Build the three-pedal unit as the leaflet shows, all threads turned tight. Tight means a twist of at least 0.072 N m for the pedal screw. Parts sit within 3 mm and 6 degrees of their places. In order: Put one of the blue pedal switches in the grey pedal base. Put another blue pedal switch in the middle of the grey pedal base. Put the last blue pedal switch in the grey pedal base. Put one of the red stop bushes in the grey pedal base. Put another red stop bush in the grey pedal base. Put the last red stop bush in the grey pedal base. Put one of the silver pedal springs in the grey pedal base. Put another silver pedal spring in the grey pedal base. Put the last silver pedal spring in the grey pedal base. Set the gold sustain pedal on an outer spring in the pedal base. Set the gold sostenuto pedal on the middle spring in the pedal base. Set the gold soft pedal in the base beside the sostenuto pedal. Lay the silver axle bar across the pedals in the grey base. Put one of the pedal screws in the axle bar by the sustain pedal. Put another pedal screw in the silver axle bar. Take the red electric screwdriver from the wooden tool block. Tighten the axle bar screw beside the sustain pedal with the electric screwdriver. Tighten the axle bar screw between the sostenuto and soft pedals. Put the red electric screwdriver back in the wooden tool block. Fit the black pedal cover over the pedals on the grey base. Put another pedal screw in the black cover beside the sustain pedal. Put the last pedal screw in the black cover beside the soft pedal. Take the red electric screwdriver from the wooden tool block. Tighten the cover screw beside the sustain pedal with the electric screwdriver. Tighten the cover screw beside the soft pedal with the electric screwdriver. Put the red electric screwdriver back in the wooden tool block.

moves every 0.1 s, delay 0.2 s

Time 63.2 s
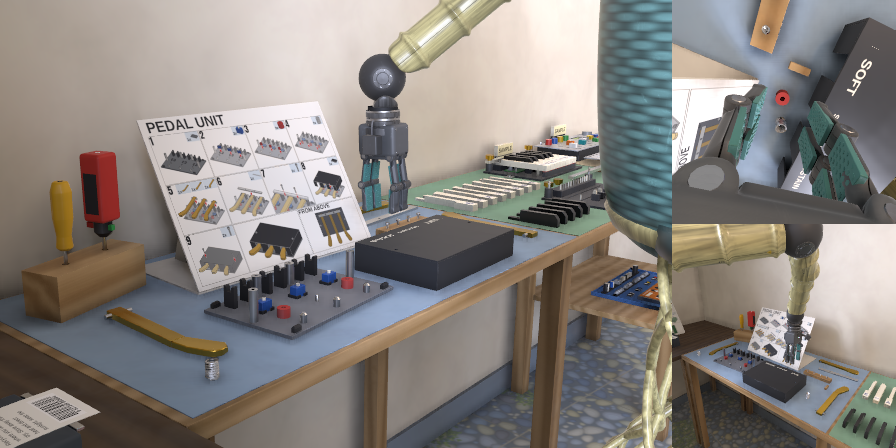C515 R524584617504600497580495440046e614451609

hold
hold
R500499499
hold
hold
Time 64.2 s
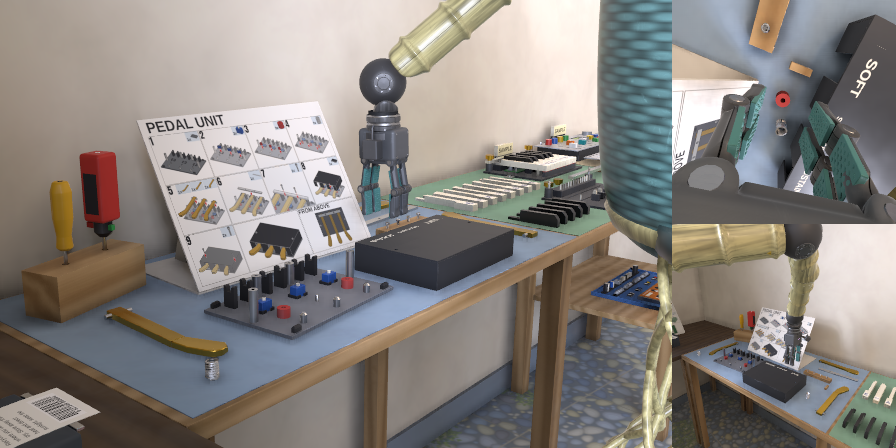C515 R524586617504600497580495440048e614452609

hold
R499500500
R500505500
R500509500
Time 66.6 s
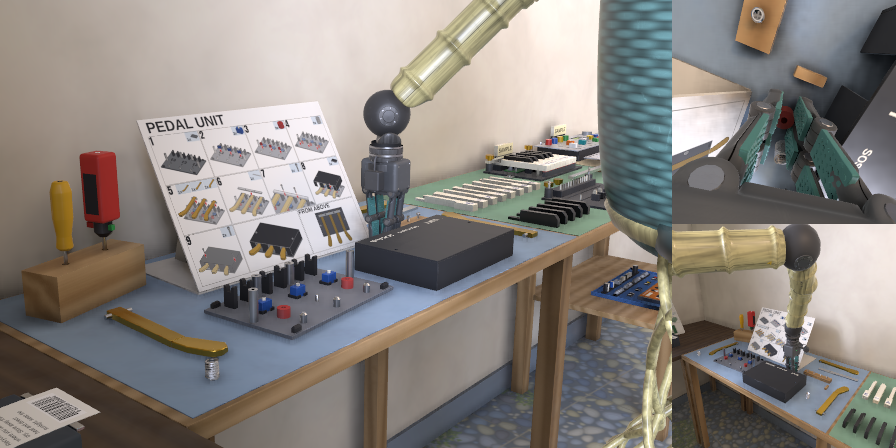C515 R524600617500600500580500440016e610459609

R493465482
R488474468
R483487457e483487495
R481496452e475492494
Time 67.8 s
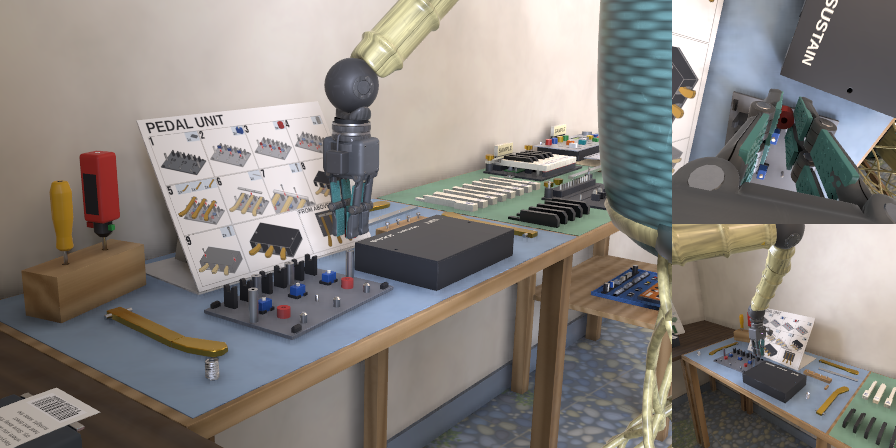C515 R507584572500600501580500440016e589444602

R481499451e465500483
R482500452e465502482
R485504460e468505483
R488509470500500500500e475508487
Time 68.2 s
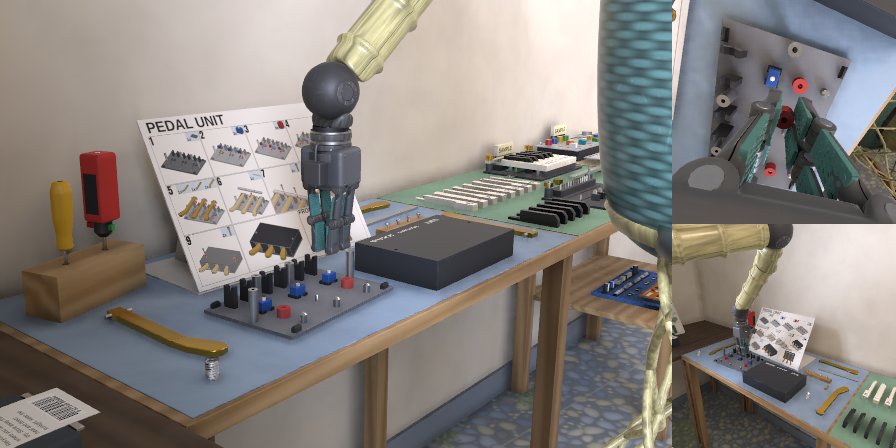C515 R499584551500600500580500440015e574444595

R494515483e483513492
R498519494e491515497
R500518500
R501514501
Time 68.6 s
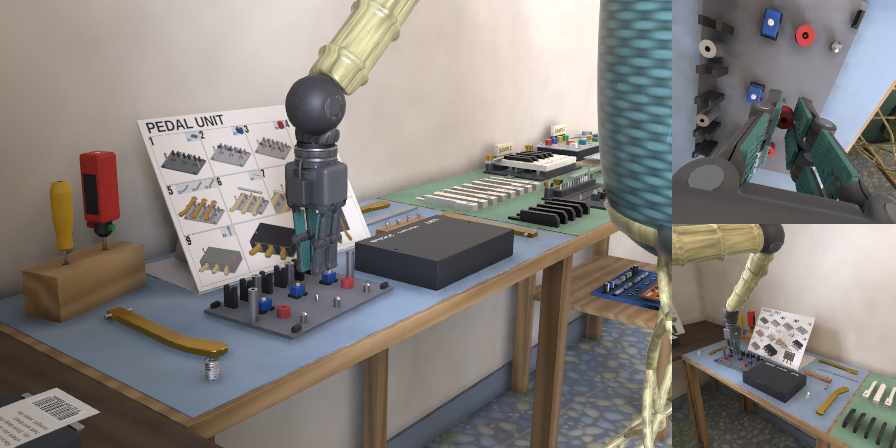C515 R493589537501600501580500440015e562447589

R500507500
hold
hold
hold
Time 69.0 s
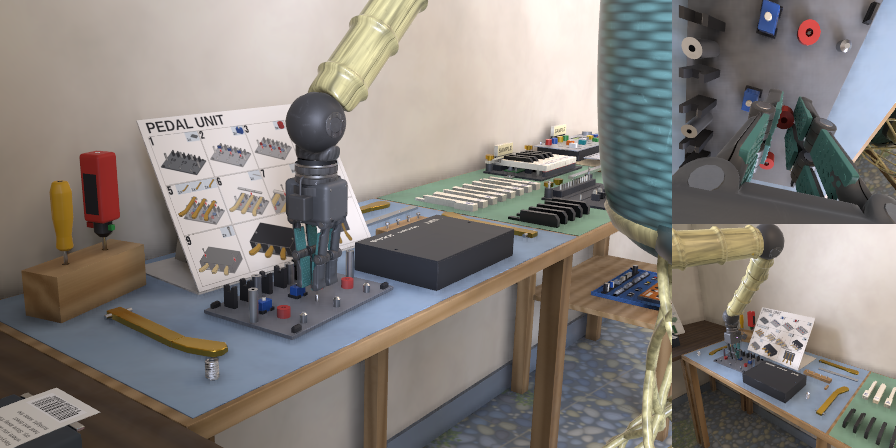C515 R493594537500600501580500440015e560451589

R500501500
R500503500
R500504500
R500505500
R500505500
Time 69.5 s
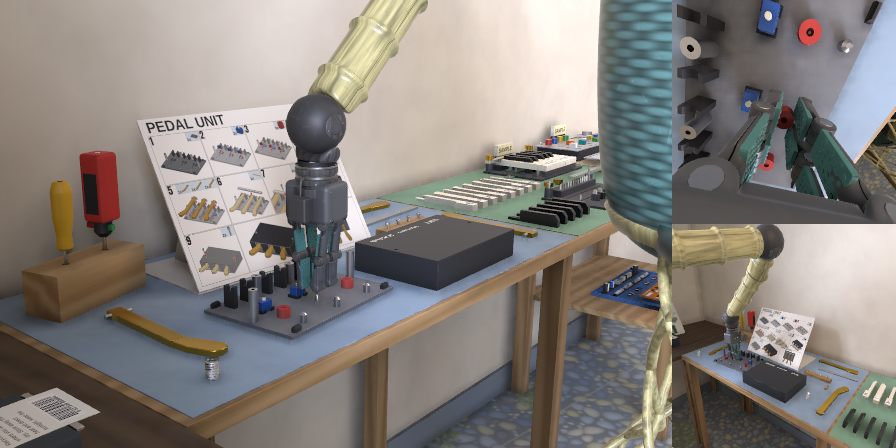C515 R493595537500600501580500440015e560452589

R500505499
R500505499
R500505500
R500505500500500501500
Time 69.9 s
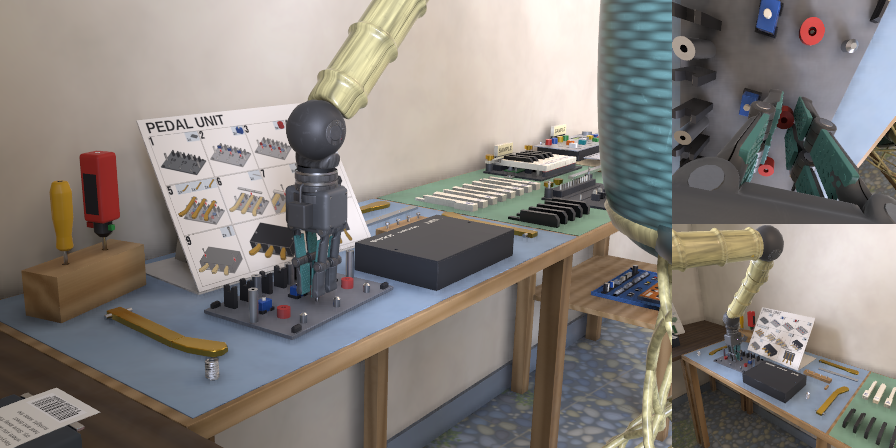C515 R493597537500600500580500440015e559453588

R500505500e499505500
R500504500e499505500
Re501502501
hold
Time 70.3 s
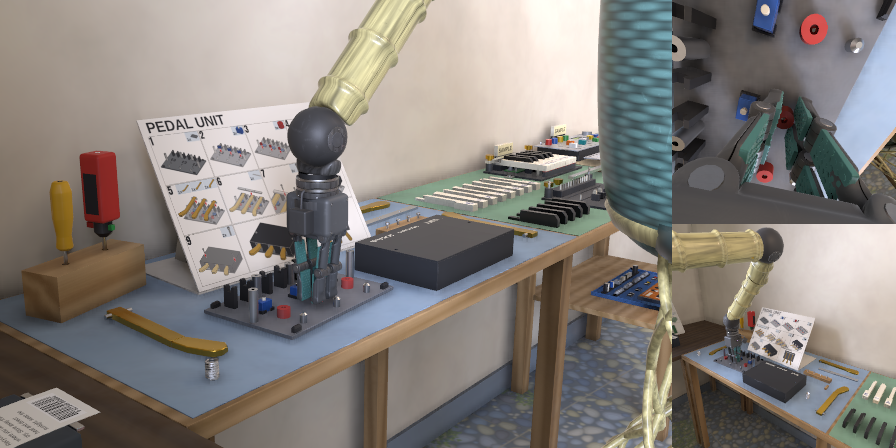C515 R494600538500600500580501440015e559455588

hold
hold
R500500500500500500510
hold
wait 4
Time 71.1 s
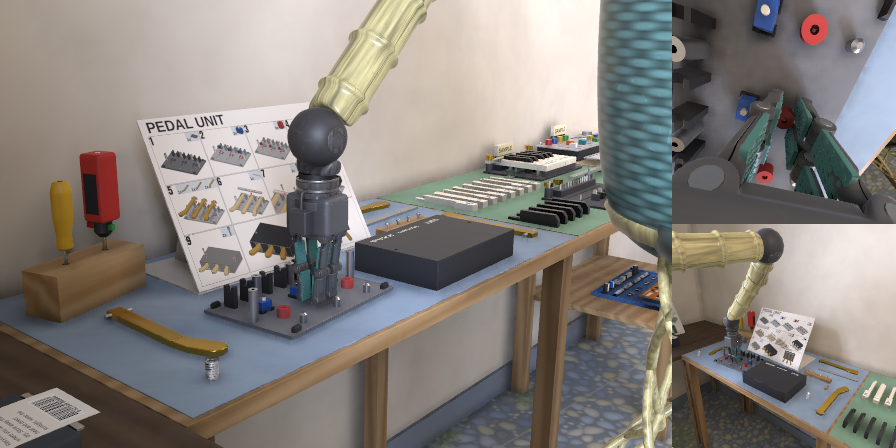C515 R494600538500600500580501440015e559455588

R500497499
R500491499
R500479501e505486501
R501465502e511477503
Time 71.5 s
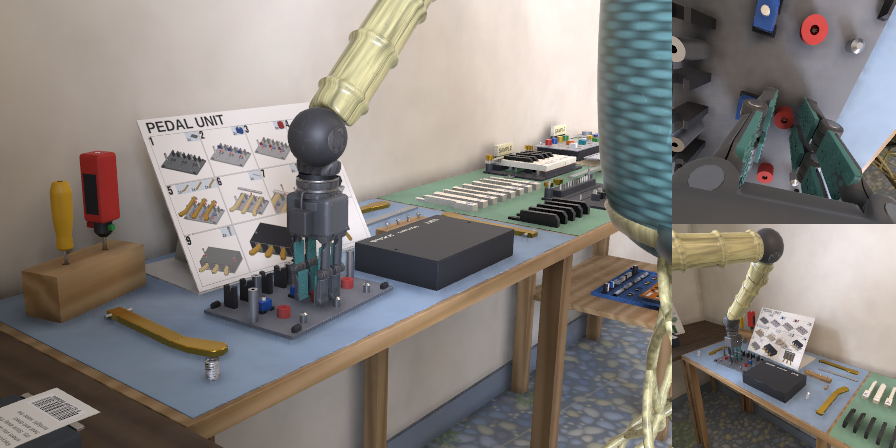C515 R494599538500600500580501440025e559455588

R509464509500500500503e522474509
R521475523e532480515
R531488534e539488519
R535496539e541493519
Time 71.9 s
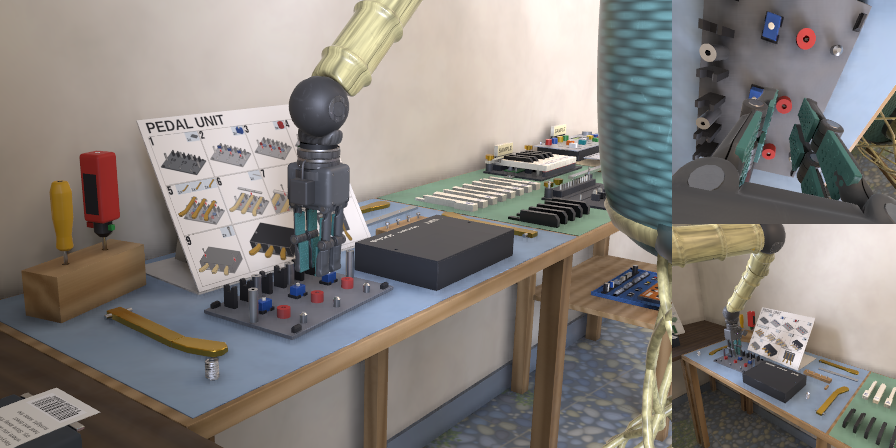C515 R495587539499600501580501440028e565446590

R535499540500500499504e543495519
R535499539e543496517
R535499539e545497516
R536500539e545498514
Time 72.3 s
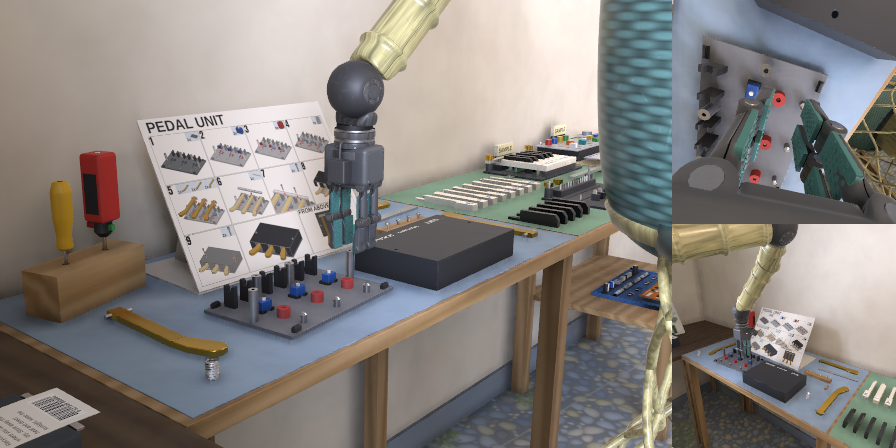C515 R507584553499600500580501440031e583442599

R536501540500500500504e543498511
R535500540e545498510
R535499539e544500508
R535499539e543500506
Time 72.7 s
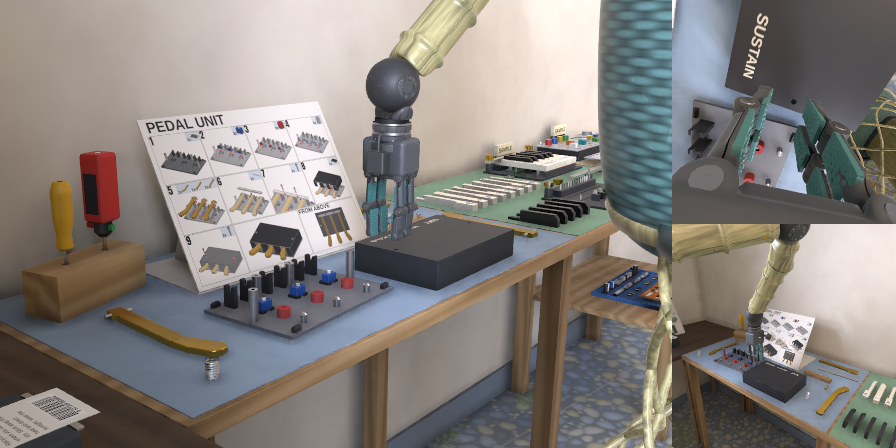C515 R525584573499600500580501440037e603440605

R535500539501500499504e544502505
R535500540e545504504
R535500540
R535500539500500500500
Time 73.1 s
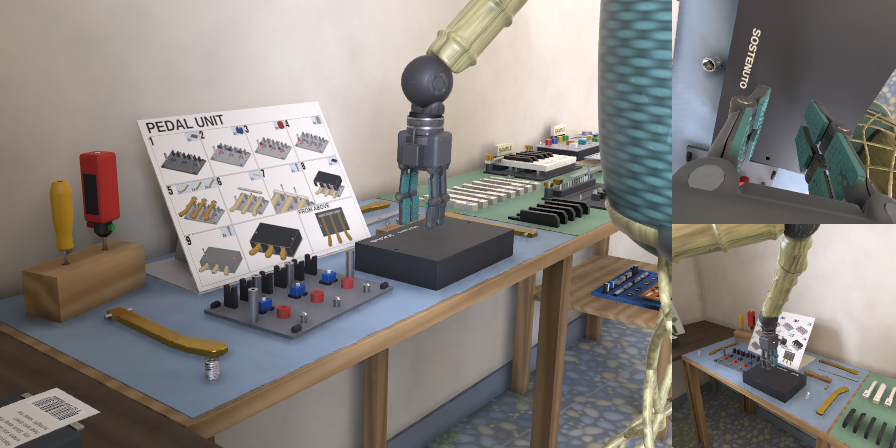C515 R539584588499600500580500440039e623441608

R535499539500500500504e542506499
R535499539e542507498
R535500540e538508497
R534499539e535508496
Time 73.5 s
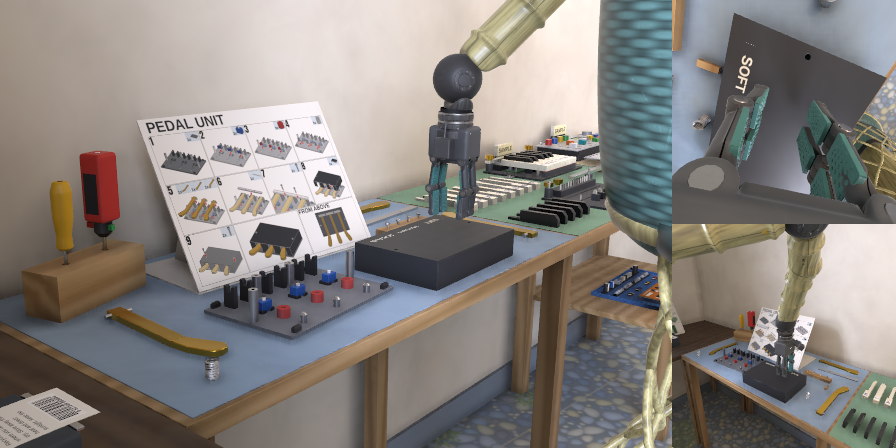C515 R554584605499600500580500441043e643442608

R532504535501500499504e529508496
R525511528e517510498
R516516517
R506517507
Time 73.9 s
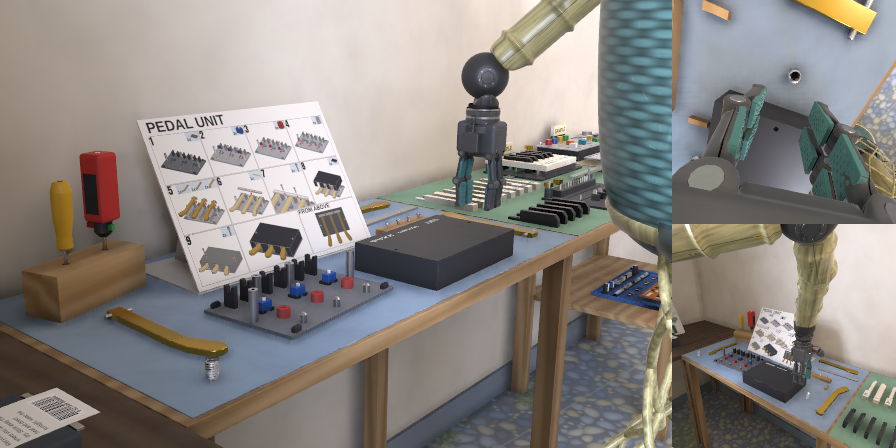C515 R571584624500600500580500441049e659446607

R500512501
hold
hold
hold
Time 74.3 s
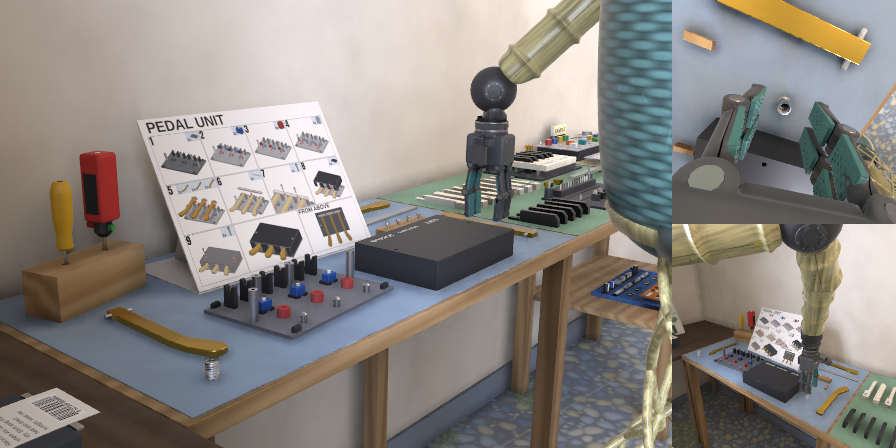C515 R576591629500600500581500441048e659449607

hold
hold
hold
R499499499
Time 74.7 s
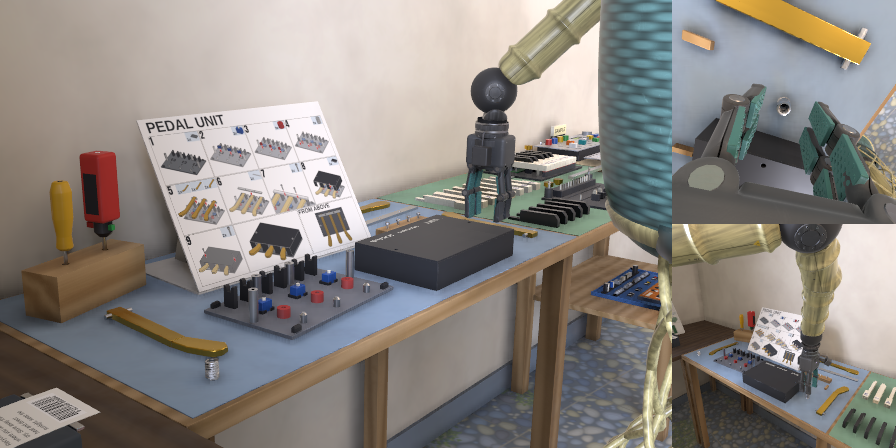C515 R576591629500600500580500441048e659449607

hold
hold
hold
R500505499500500500489
R500511499500500500482
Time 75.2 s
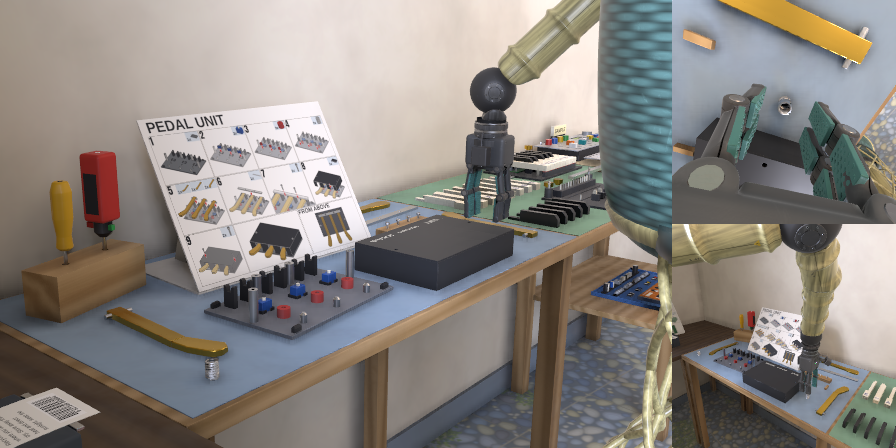C515 R575591629500600500580500441048e658449607

R500515499
R499515499500500500493
R499513499
R500511499e496509502
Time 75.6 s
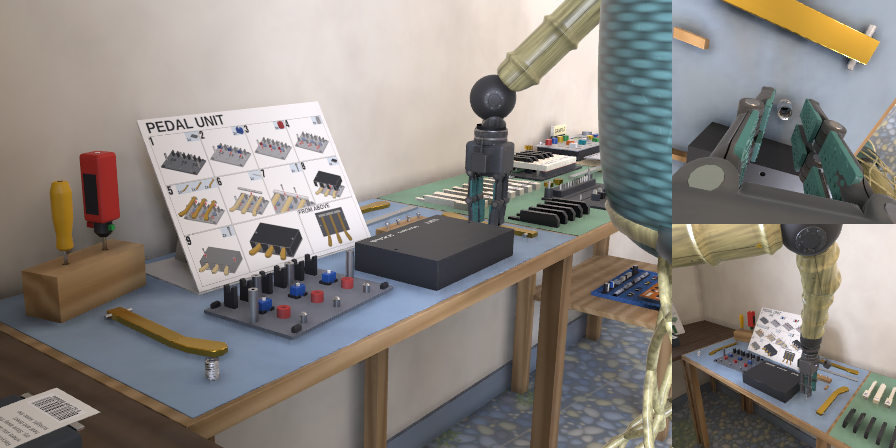C515 R575595629500600500580500441030e656451608

R500506499e500506501
Re502502500
hold
hold
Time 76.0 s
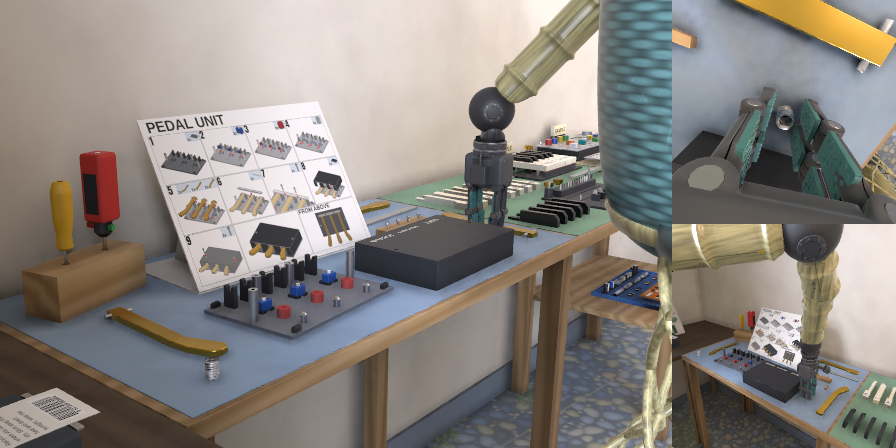C515 R575600629500600500580500441028e653453609

R500499500500500500484
hold
hold
hold
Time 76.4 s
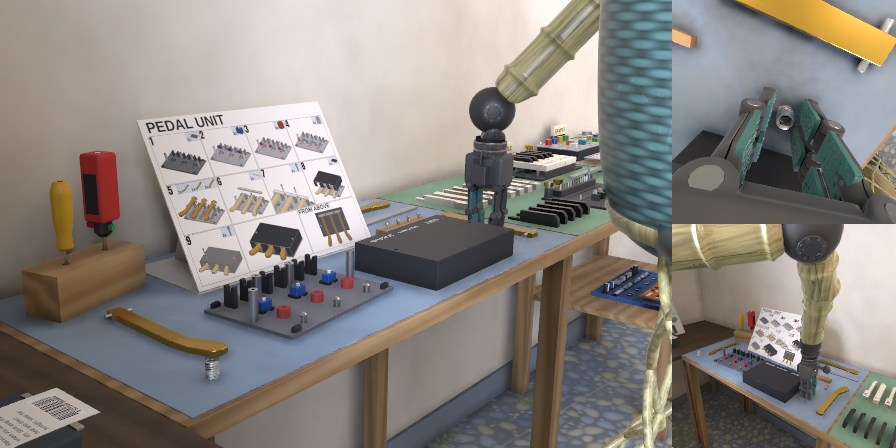C515 R575600629500600500580500441027e654453609

R499498499
R499493499500500500497
R500484499
R500471498
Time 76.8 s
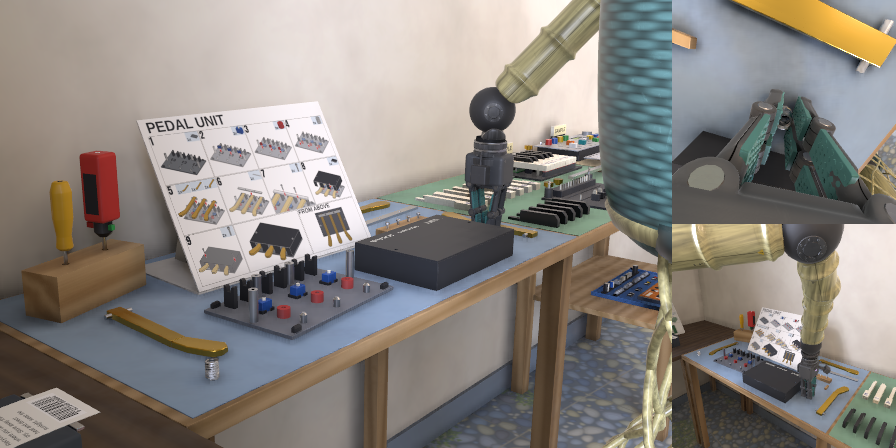C515 R575600629500600500580500441014e654453609

R497460495
R487464483e507485496
R477475471e493487499
R470488462e477487502
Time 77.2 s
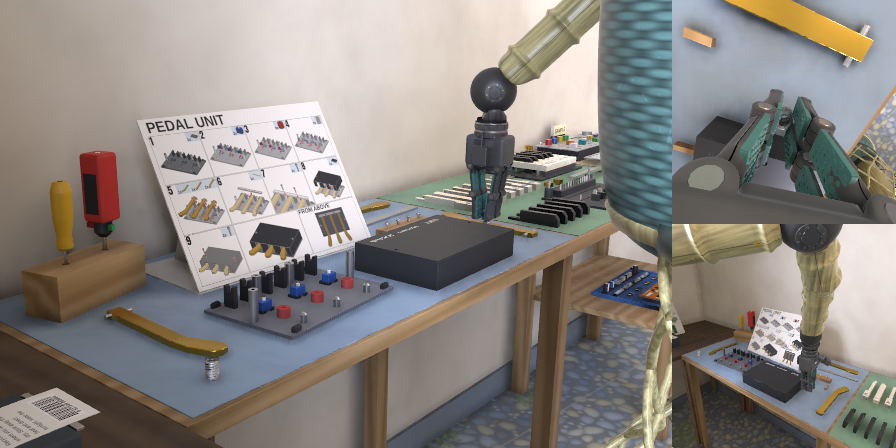C515 R575589628500600500580500441014e659448607

R467496458e466490504
R466499456e461492504
R466500455e459493503
R467500456e460494502
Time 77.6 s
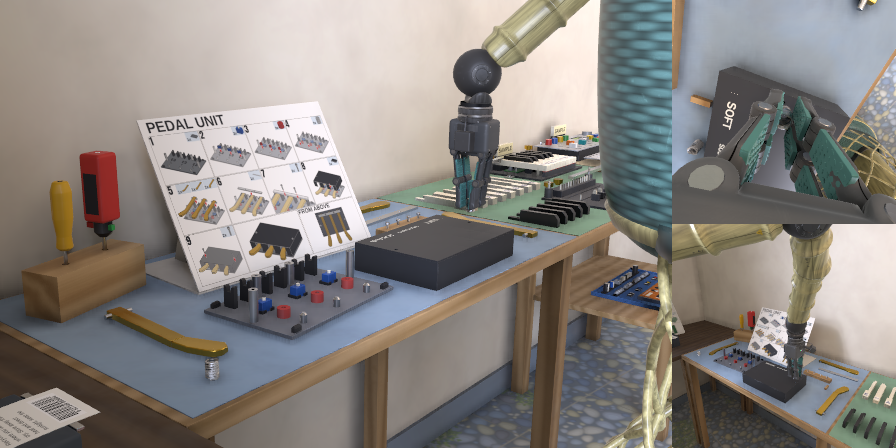C515 R563582613500600501580500441014e651443607

R467499456e458495500
R467499456e457496499
R466500456e454498497
R466500456e454498496
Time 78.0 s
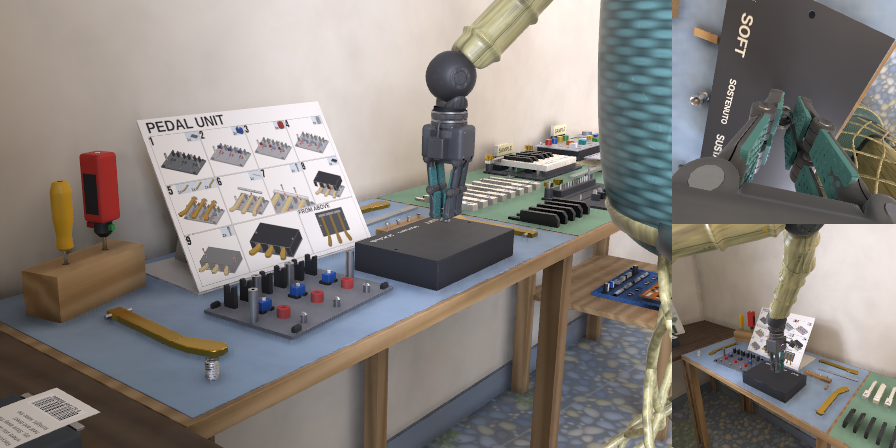C515 R549582594500600501580500440014e632440608

R467500456e454500494
R467499457e456501493
R467499457e456502491
R467499456e455502489
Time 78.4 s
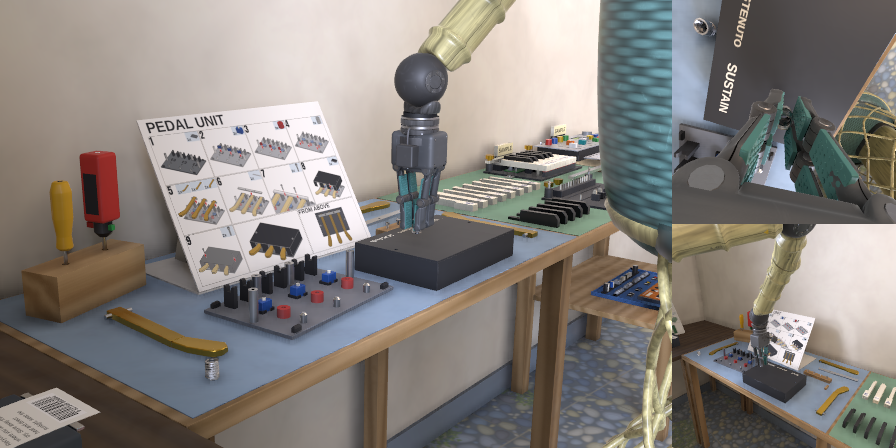C515 R534582575500600501580500440014e612439606

R467500457e454503487
R471504462e458506487
R477508470e466509489
R488514483e479512494
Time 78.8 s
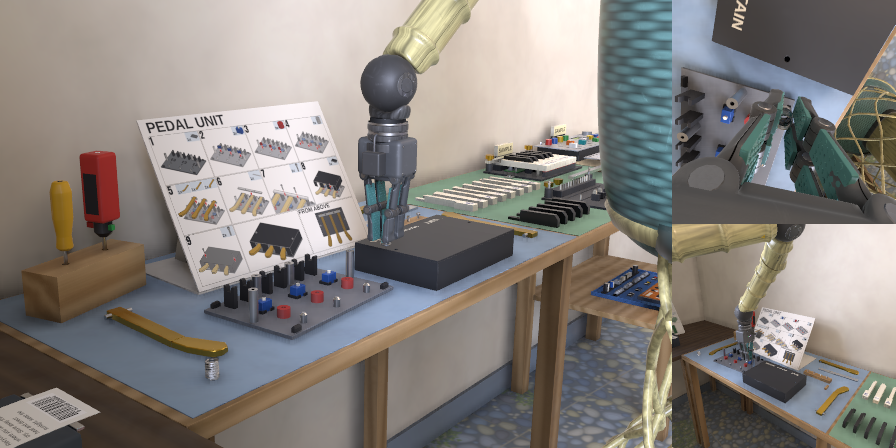C515 R519582556500600501580500440014e591440601

R496519495500500501500e488514498
R500519500e492514499
R500515500e497511501
R500508500
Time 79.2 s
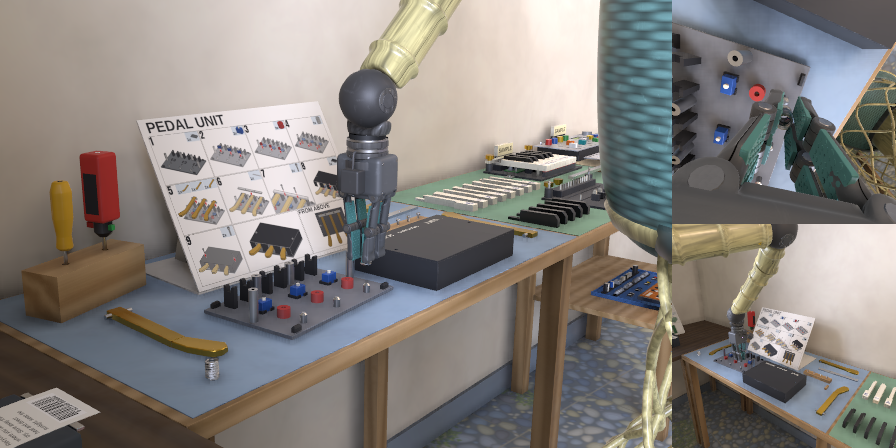C515 R513588548500600501580500440014e580445598

hold
R500499500
hold
hold
